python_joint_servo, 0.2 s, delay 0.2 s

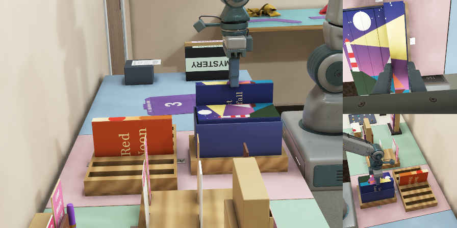R joints 0 -13 9 136 2 55 7, 335 49 1001, 1 0 -100, 1 -100 0, 26. Torso joints 460. Camera 458 1358 1379, 3 -94 -33, -100 -2 -4
arm.servo_j([-0.007, -0.224, 0.158, 2.380, 0.034, 0.968, 0.127])
arm.gripper.move(0.026)
torso.move(0.460)

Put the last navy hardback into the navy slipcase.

arm.servo_j([-0.008, -0.133, 0.168, 2.459, 0.020, 0.805, 0.144])
arm.gripper.move(0.000)
